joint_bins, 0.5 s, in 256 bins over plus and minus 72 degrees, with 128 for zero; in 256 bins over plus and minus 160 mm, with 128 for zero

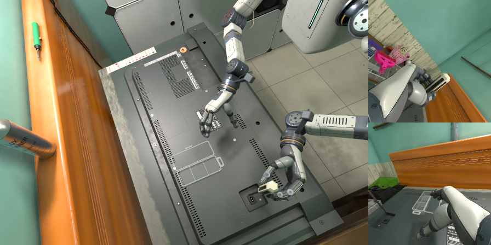R joints 41 6 -68 88 -3 -43 98, 484 190 178, 18 73 -66, 97 -3 23, 96, tips 15 -12 123, 21 106 124, 4 106 125, -13 107 122, -28 104 102. L joints 29 78 -63 117 148 89 24, 469 435 309, 99 14 7, 14 -99 -4, 19, tips 14 -30 124, 20 -65 124, 4 -63 126, -12 -62 122, -28 -64 109. Torso joints 548. Camera 620 459 917, -3 -43 -90, -92 37 -15

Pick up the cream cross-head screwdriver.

128 128 128 128 128 128 128 255 128 128 128 128 128 128 128 128 128 128 128 128 128 128 128 125 124 127 124 124 129 135 11 128 128 128 128 128 128 128 128 128 128 128 128 128 128 128 128
